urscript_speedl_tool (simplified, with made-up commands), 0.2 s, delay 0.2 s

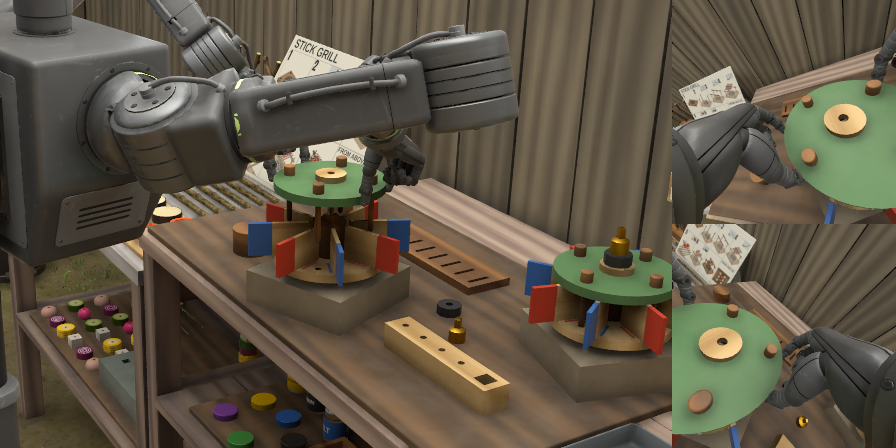R 74 507 1448, -19 97 17, 66 0 75, 30, tips 10 10 105, 18 69 106, 6 36 63, -8 34 55, -18 33 50. L -54 506 1542, 22 97 -14, -54 0 -84, 37, tips 9 -5 105, 17 -73 105, 6 -37 62, -8 -34 55, -17 -33 50. Base. Camera 705, 1 36 93, 100 -3 0

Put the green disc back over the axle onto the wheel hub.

right: speedl(in_tool([-0.012, 0.015, 0.042, 0.07, -0.02, -0.01]), a=5)
right: rq_move(171)
right: set_thumb([0.000, 0.000, 0.000])
right: set_index([0.000, 0.000, 0.000])
right: set_middle([0.000, 0.000, 0.000])
right: set_ring([0.000, 0.000, 0.000])
right: set_little([0.000, 0.000, 0.000])
left: speedl(in_tool([-0.010, -0.008, 0.040, -0.07, -0.01, -0.07]), a=5)
left: rq_move(185)
left: set_thumb([0.000, 0.000, 0.000])
left: set_index([0.000, 0.000, 0.000])
left: set_middle([0.000, 0.000, 0.000])
left: set_ring([0.000, 0.000, 0.000])
left: set_little([0.000, 0.000, 0.000])
set_base([0.000, 0.000, 0.00])
